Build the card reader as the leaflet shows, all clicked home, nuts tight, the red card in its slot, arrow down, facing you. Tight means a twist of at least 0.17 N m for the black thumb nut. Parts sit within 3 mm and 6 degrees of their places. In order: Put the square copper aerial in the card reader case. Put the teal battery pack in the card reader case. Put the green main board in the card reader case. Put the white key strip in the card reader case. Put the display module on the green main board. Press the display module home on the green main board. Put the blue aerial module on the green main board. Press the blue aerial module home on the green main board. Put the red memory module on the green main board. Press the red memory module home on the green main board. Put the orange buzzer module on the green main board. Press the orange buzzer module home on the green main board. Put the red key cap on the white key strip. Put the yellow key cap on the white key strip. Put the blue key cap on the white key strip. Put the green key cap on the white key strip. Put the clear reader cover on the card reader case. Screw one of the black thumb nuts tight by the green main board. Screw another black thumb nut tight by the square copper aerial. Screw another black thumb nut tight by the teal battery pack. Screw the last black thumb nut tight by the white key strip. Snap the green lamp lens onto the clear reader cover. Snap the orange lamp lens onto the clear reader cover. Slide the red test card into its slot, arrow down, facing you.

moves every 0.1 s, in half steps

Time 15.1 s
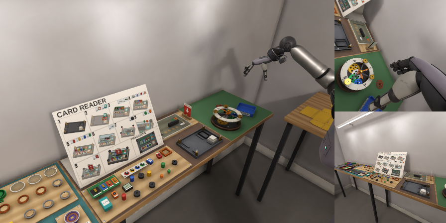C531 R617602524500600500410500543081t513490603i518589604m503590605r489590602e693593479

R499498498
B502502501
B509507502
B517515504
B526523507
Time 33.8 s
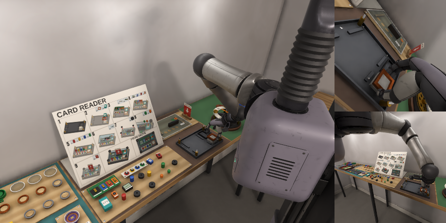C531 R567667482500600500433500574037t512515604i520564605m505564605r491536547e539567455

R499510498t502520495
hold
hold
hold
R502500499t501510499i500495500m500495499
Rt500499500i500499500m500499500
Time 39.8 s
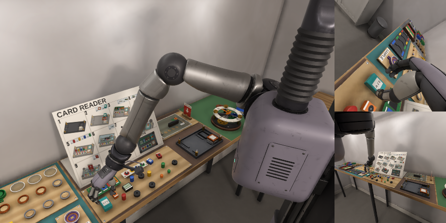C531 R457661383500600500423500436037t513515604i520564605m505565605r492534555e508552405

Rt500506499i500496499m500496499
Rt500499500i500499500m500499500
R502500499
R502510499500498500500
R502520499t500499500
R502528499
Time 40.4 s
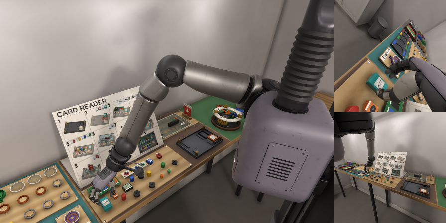C531 R457663383500600500423500436035t513515604i520563605m505563605r492534555e507554405

R502530499
R502528499
R502522499
hold
R501506497
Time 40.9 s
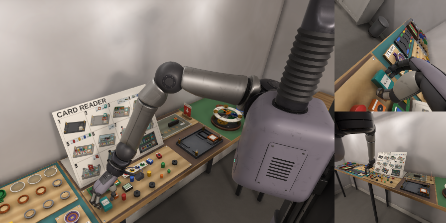C531 R457669383500600500423500436035t513515604i520563605m505563605r492534555e507559405

hold
hold
R500498500
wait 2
Rt500504500i500495500m500496500
Rm500495500
Rt500504500i500494500m500495500
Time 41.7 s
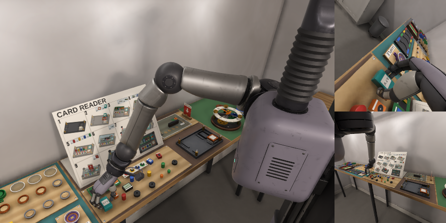C531 R457669383500600500423500436031t513517604i520561606m505561605r492534555e506559405

Rt500504500i500494500m500495500
Rt500499500i500499500m500499500
Rt500508499i499496499m500497499
Rt501517496i499493498m500494498r500500498
Rt502523494i499490497m500491497
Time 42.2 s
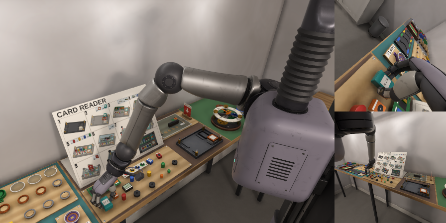C531 R457669383500600500423500436026t512519604i520557606m505558605r492534555e506559405

R501496497t502521494r500500497
R501482497t502522493i499488496m499489496
R504462501r500500498
R512442511r500500498
R525432525
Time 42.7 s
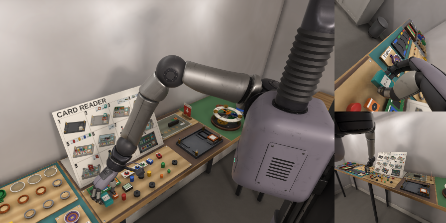C531 R457664383500600500423499436025t512520604i521557605m505557605r492534551e507554405

R549442551i498488497r500500498
R571462573
R587482589499498498500t503522493r500501498
R591494596
R593498595
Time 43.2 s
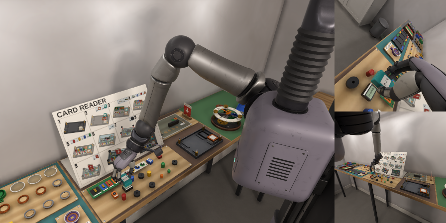C531 R472656399500600499424499435025t513520604i520557606m505557605r492535548e513543414

R593498595
R593498595502498499500r500501499
R591500596
R591500596
R591500596
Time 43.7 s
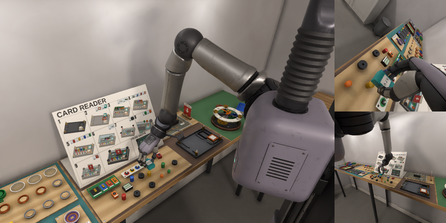C531 R491656420500600500424500435025t513520604i520557606m505557605r492536547e519540427

R593498595
R593498595
R593498595500498500500
R591500596e541512554
R591500596
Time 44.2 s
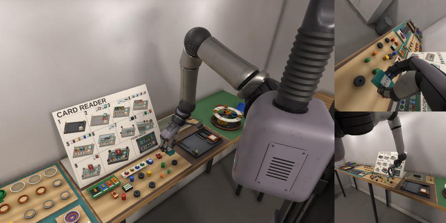C531 R513656444499600500425499434025t513520604i520557606m505557605r492536547e528541439

R591500596
R591498596
R591498596501498497500
R591498596
R591498596
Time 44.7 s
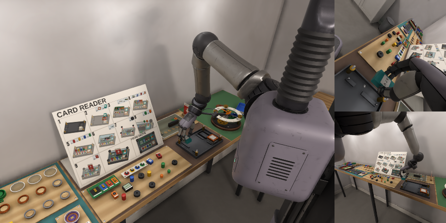C531 R533656465500600500425500433025t513520604i520557606m505557605r492536547e536547449

R591498596e556536547
R593498595
R591500594
R589506590
R572524577
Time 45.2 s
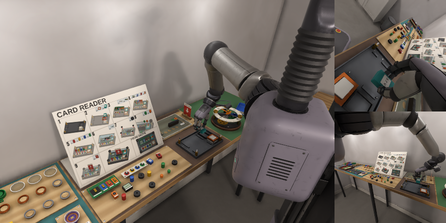C531 R553657486501600500426500433025t513520604i520557606m505557605r492536547e548556459

R558542559
R535550535
R518546517
R506530504
hold
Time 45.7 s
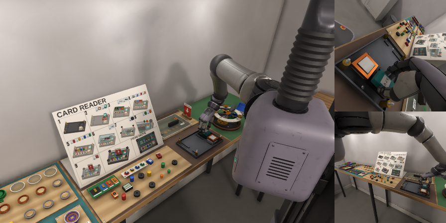C531 R559666492501600500426500433025t513520604i520557606m505557605r492536547e556569462

hold
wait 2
R499498498501498502500
hold
R497500497
hold
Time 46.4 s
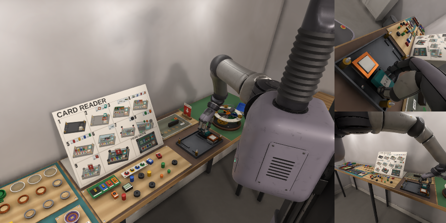C531 R559666492500600500426500433025t513520604i520557606m505557605r492536547e557569463

R495500497499500498500
R497502497
R497504497
R499506498
R499508498
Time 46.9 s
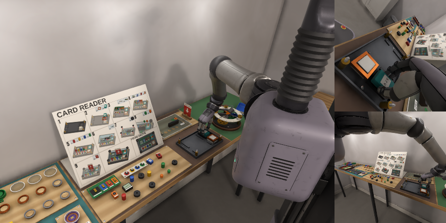C531 R558667492501600500426500433025t513520604i520557606m505557605r492536547e556570462

R499508498
R499508498
R499506498
hold
hold
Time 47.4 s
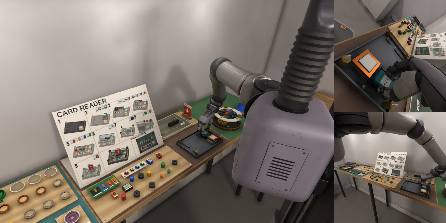C531 R558669492500600500426500433025t513520604i520557606m505557605r492536547e557572462

hold
Rt501511498i499494499m500495499
Rt500501500i500500501m500499500
Rt500499500i500502500m500502500
Rt500498500i500503500m500503500
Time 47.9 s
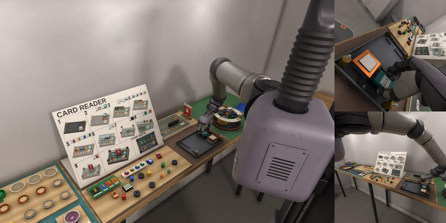C531 R558669492500600500426500433027t513518605i520558606m505557605r492536547e557572462

Rt500497499i500504499m500505500
Rt500495500i500508500m500508501r500499502
Rt500496500i500506500m500509501r500499504
Rt500498500i500503500m500504500r500499504
Rm501500500r500499505
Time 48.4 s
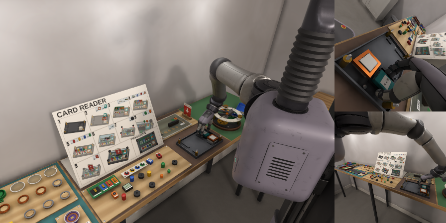C531 R558669492501600500426500433040t513513604i520564606m505566605r492535551e557572462

Rt500501500m500498500r500499504
R499488498m500499500r500499503
R499470498r500500502
R499450498
R499434498
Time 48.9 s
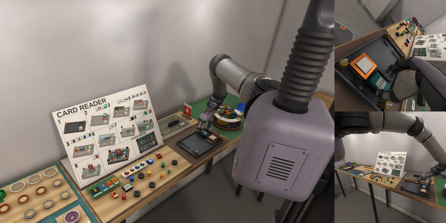C531 R558664492500600500426500433038t513514605i520565606m505565605r492534555e556569462

R501440497e494448496
R501462497
hold
hold
hold
R499498498
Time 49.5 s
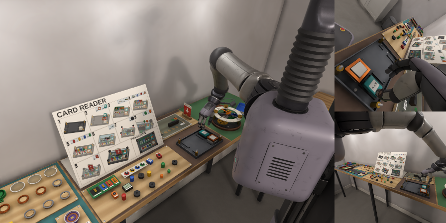C531 R558658492501600500426500433038t513514605i520565606m505565605r492534555e555562462

hold
hold
R497498497
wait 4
Rt500499500i500501500m500499500
Rt499494501i498507501m499492497
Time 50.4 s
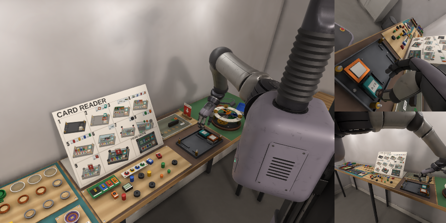C531 R558658492501600500426500433038t513514605i520565606m505565605r492534555e555562462

Rt500486501i496516501m499479483
Rt500480499i495521498m500474466
Rt500481498i494517497m501482467
Rm501492477
Rm501498489
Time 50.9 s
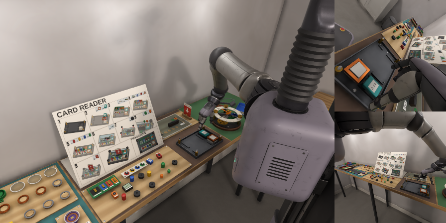C531 R558658492501600500426500433060t512490603i513589604m505537567r492534555e555562462

Rm500499494
hold
hold
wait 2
Re513492502
Re532484506
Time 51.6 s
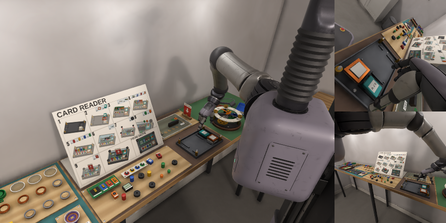C531 R558658492501600500426500433061t512489603i513589604m505536563r492534555e555562462

Re545478508
R496496495t500508501i500493501e545478508
R478494480500502500500t500512498i500486495e522472501
R455492460500506500500t500514493i500484490
R429494440500514500500t500513487i500487487
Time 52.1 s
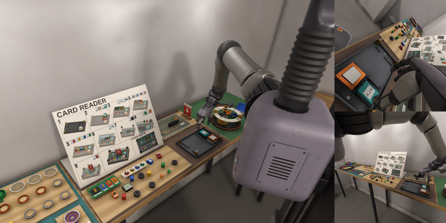C531 R553657488500600500425500434039t513503600i513572597m505536563r492534555e561556463

R414494426500524500500t501510488i501490491
R405496418500534500500t500511492i501490496
R404498416500542500500t500510497i501490499e483450480
R404498416500544500500t501511499i501495500
R402498417500544500500t501503500i501495500
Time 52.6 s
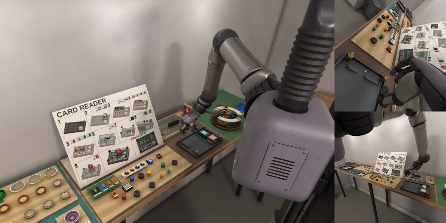C531 R533657471500600500410500457016t514519590i514560591m505536563r492534555e555545458

R403498419501544502500
R405498418501546502500t500498500
R410496421500542500500t500502500i500499500
R416496425497540499500t500503500
R416496425497540499500t500502500
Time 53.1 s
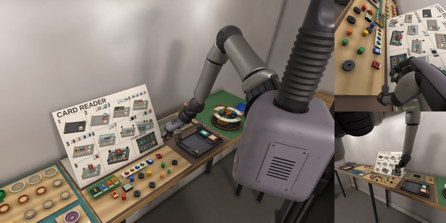C531 R513657454500600500401500488014t514520590i515557591m505536563r492534555e557542458

R411498422500542500500t500502499i500496499m500500499r500500499
R405500418502544499500t500501500i499500500r500500501
R404502416502546499500t501505499i501496499r500500499
R407500417500546500500t500501501i500502501r500500501
R407500417500546500500m500500501
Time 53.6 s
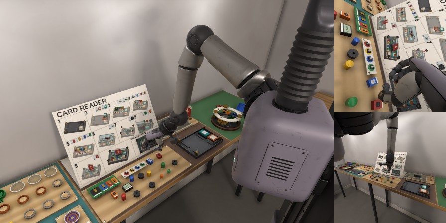C531 R492657437501600500402501520010t514523590i515555591m505536562r492534555e530540441

R405498418501546502500
R404500416501546502500t500499500
R404498416502546499500
R405498418502546499500e446512347
R407498417500546500500e462518357
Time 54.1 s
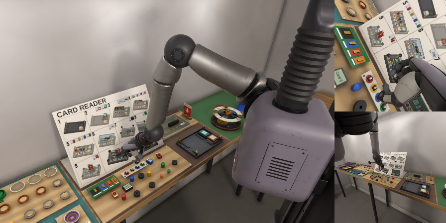C531 R471657420501600501415500552012t514522591i515557592m505536563r492534556e512541410

R409498419501544502500e475528375
R412502420501540502500e483536405
R412508422499534503500e485548455
R426520430498526501500e484558503
R449536454497518499500e484568527
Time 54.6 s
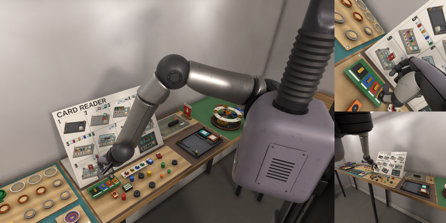C531 R452659403500600500430500572012t514522591i515557592m505536563r492534556e508550394

R471540476499510498500e488560527
R489528491e492540515
Re497516505
hold
hold
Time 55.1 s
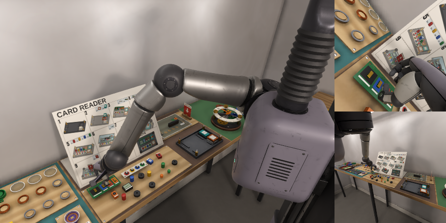C531 R450664401501600500433501574012t514522591i515557592m505536563r492534556e506558397

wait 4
R503498501
hold
hold
hold
R502510499e499512509
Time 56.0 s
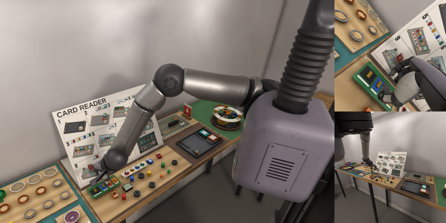C531 R450664402501600500433500574012t514522591i515557592m505536563r492534556e506558397

R504522499501500502500e497524509
R504532499e498530513
R502532499e497534509
R502528499e498532513
R502522499e501524515
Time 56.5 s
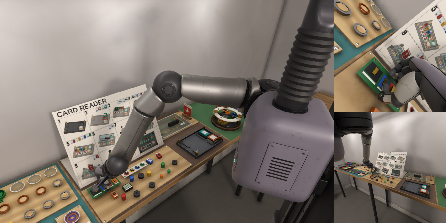C531 R450670402500600500433500574012t514522591i515557592m505536563r492534556e506563399

hold
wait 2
R501500497
hold
Rt500504500i500495500
Rt500505500
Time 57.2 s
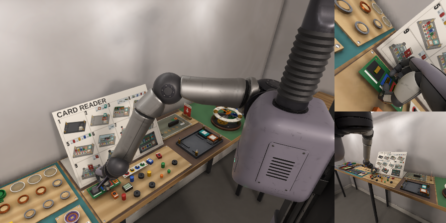C531 R450671401500600500433500574009t514524591i515555592m505536563r492534556e506565401

Ri500495500
Rt500498500i501495500
Ri501495500
Rt500498500i500499500
Rt500503499i500499499m500500499r500500499
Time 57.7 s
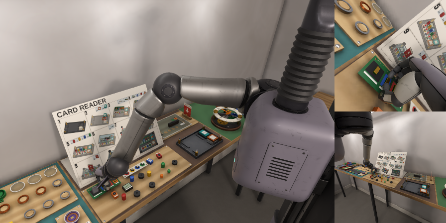C531 R450671401500600500433500574007t514523591i515550592m505536563r492534556e506565401

Rt501505498i500499498m500500497r500500497
R502496499t500503498i500497498
R500482500t501503499i501496498m500500497e502488512
R500464500t500503499m500500497r500500498e505474528
R506440504r500500498
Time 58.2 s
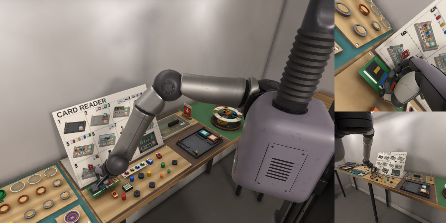C531 R450669401500600500433500574005t515525590i515550591m505536559r492534553e506564402

R516424511m500500497r500500498
R542430532
R568446553m500500498r500500498
R588468574e526432540
R597484581
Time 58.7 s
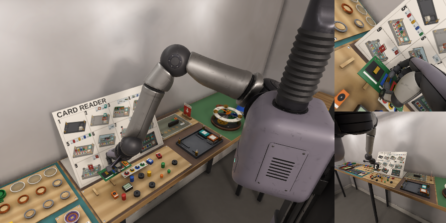C531 R462656412499600500432499574005t514525590i516550591m505536555r492534550e510548410

R602494584m500501499r500501499
R604498583
R602500584
R602500584
R602500584
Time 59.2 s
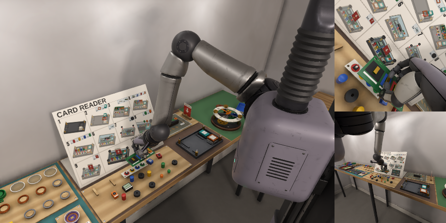C531 R484656430500600500433500574006t514525590i516550591m505537555r492535549e517542425

R601498582
R601498582
R601498582
R601500582
R601500582e591498575
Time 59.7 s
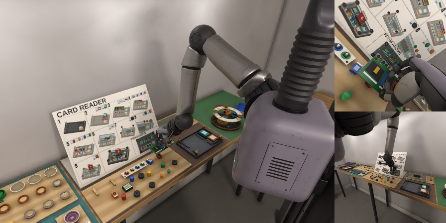C531 R506656449500600500433500574006t514525590i516550591m505537555r492535549e532540443

R601498582
R601498582
R601498582
R601500582
R601504580
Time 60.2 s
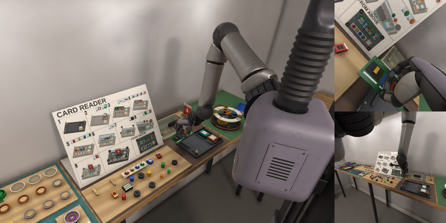C531 R526656466500600500433500574006t514525590i516550591m505537555r492535549e553539455

R596512577
R577534560
R555554543
R529560522
R512552511
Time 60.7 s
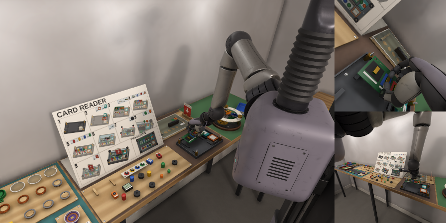C531 R541664478500600500433500574006t514525590i516550591m505537555r492535549e567547462

R503532501502502499500
hold
hold
R499498498500500500500
hold
hold
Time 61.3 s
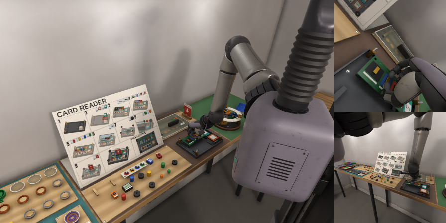C531 R542668479500600500433500574006t514525590i516550591m505537555r492535549e568551463

R500498500496502501500
R500500500494504500500
R498500501492504501500
R498502501492504501500
R500504500
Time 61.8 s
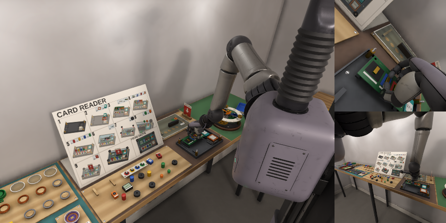C531 R542669479500600495435503576006t514525590i516550591m505537555r492535549e569551463

R499506498
R499508498
R499508498
R499510498
R499510498
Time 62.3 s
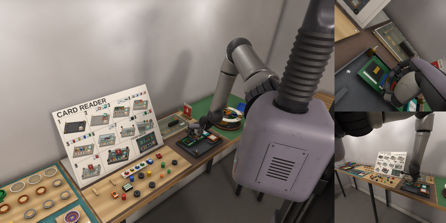C531 R542671479499600495435504576006t514525590i516550591m505537555r492535549e570553463

R499510498
R500508500
hold
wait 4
R499500496
hold
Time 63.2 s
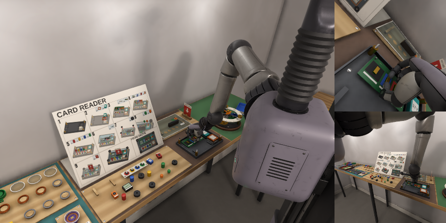C531 R542672479499600495435504576006t514525590i516550591m505537555r492535549e571555464

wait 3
Rt500502499i500498499
Rt500500501i500499500
Rt500498500i500502500
Rt500497500i500503500
Rt500496500i500505500
Rt499492501i499510500m500500502r500500502
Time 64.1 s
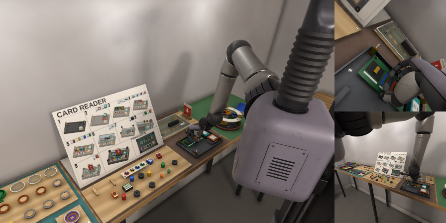C531 R542673479499600495435504576010t514523590i516552591m505537555r492535549e571555464

Rt499495500i498511500m500499504r500499504
Ri498510500m500499506r500499505
Ri498507500m500500505r500499504
hold
R499488498i499502501m500500502r500500502
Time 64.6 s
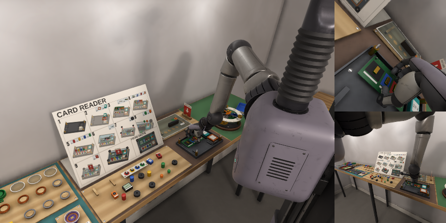C531 R542672479499600495435504576020t513518590i513564591m505537561r492534554e571555464

R499468498r500500501
R491442492i500498501m500500501
R479420482i500496500
R458422463
R433442445502500499500i500498500
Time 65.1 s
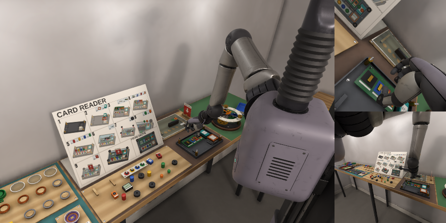C531 R540662477499600495435504576020t513517590i513563592m505537562r492534555e566543460

R412470428i500499500e421474472
R403488419502498499500
R399498414502498499500
R399500414502498499500
R399500414502498499500
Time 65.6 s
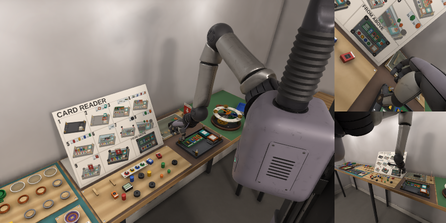C531 R521657462500600496435503576019t513518590i514561592m505537562r492534555e546540452

R399498414503498501500
R399498414503498501500
R399498414
R401500413502498499500
R401500413
